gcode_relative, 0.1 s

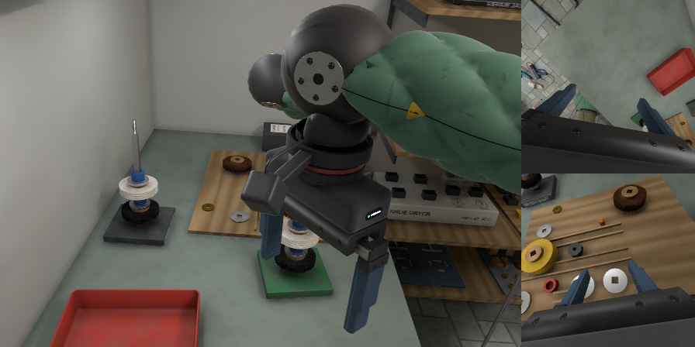R 123 -820 83, 55 -45 -70, -63 -77 0, 68. L 825 -124 475, 0 0 -100, 0 -100 0, 110. Base. Camera 1090 112 777, -56 -68 -48, -79 61 6

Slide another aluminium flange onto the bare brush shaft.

T1 G91 G1 X-3.2 Y0.2 Z-9.5
